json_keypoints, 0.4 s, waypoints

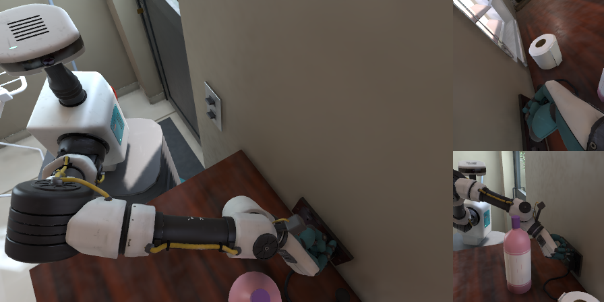R 628 -394 119, 85 33 -41, 18 -91 -36, 0, tips 21 44 80, 17 48 125, 6 44 74, -10 40 66, -22 39 60. Camera 397 -496 709, 2 51 -86, 100 -5 0
{"arm": {"points": [525.8, -434.2, 167.9, 625.9, -385.3, 122.2, 629.5, -403.6, 114.9], "thumb": [20.7, 44.4, 80.1], "index": [17.1, 48.3, 124.7], "middle": [6.0, 43.6, 74.5], "ring": [-10.1, 40.3, 66.4], "little": [-22.4, 38.8, 59.5]}}

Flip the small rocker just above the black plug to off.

{"arm": {"points": [506.7, -434.8, 186.9, 606.6, -385.2, 141.5, 610.4, -403.5, 134.2], "thumb": [20.6, 44.5, 80.0], "index": [17.1, 46.0, 123.8], "middle": [6.1, 43.3, 75.3], "ring": [-10.1, 40.3, 66.3], "little": [-22.1, 38.3, 60.1]}}
